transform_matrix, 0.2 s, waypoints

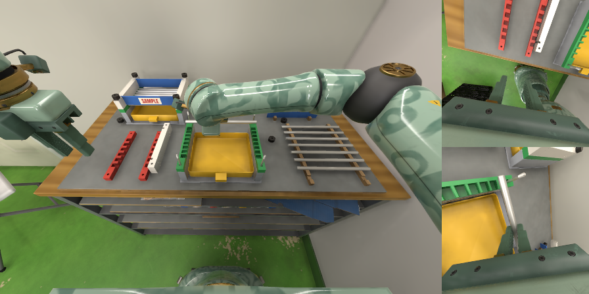R 571 25 127, 64 -1 -77, 77 -1 64, 11. L 375 300 219, 1 0 -100, -1 -100 0, 36. Base. Head 0 50. Camera 183 0 455, 64 0 -77, 0 -100 0
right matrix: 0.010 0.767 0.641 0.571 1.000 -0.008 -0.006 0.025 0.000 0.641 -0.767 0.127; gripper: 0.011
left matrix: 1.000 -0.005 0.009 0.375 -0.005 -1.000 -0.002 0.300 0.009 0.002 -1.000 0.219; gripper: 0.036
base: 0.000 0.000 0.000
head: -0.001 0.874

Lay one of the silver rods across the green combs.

right matrix: 0.009 0.767 0.642 0.571 1.000 -0.006 -0.006 0.024 -0.001 0.642 -0.767 0.126; gripper: 0.008
left matrix: 1.000 -0.005 0.010 0.374 -0.005 -1.000 -0.002 0.300 0.010 0.002 -1.000 0.219
